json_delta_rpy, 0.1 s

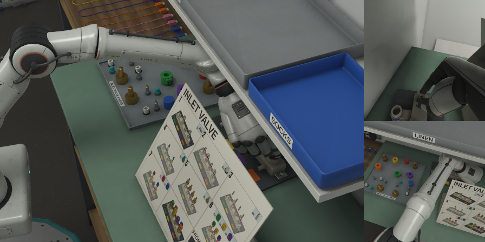R 833 -164 78, 43 -1 -90, 3 -100 3, 1, tips 21 51 177, 22 83 179, 9 64 89, -15 60 80, -31 60 72. Base. Camera 407 -1131 1130, 14 72 -68, 98 -22 -3

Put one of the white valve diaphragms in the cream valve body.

{"arm": {"position": {"x": -0.9, "y": 0.3, "z": -2.0}, "grip": 0.00}}
